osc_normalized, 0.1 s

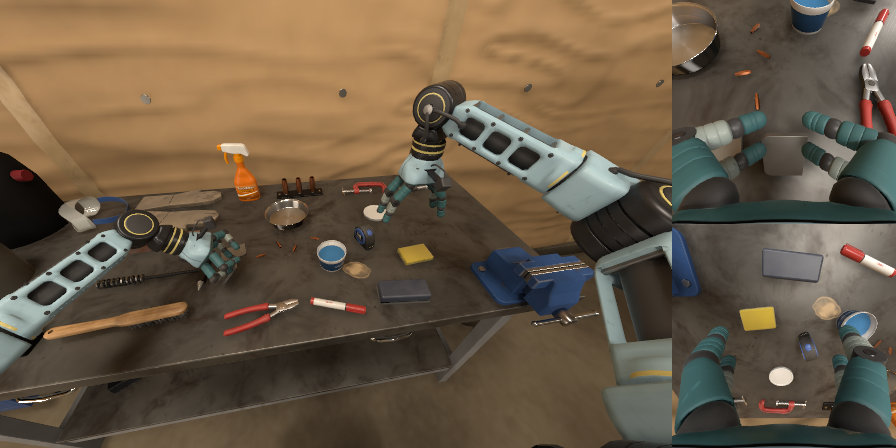R 523 -250 202, 0 0 -100, 0 100 0, 112, tips 19 -66 131, 19 66 131, -19 66 131, -19 -66 131. L 566 180 56, 14 -70 -70, -98 -19 0, 30, tips 19 23 109, 19 -23 109, -19 -26 110, -19 26 110. Camera 139 -13 514, 75 -12 -65, -16 -99 0

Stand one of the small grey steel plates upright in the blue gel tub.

[0.000, 0.000, 0.000, 0.000, 0.000, 0.000, -1.00, 0.000, 0.000, 0.000, 0.000, 0.000, 0.000, 0.000, 0.000, 0.000, 0.000, 0.000, 0.000, -0.002, -0.019, 0.087, -0.082, -0.014, 0.000, 0.45, 0.000, 0.000, 0.000, 0.000, 0.000, 0.000, 0.000, 0.000, 0.000, 0.000, -0.006, -0.003]
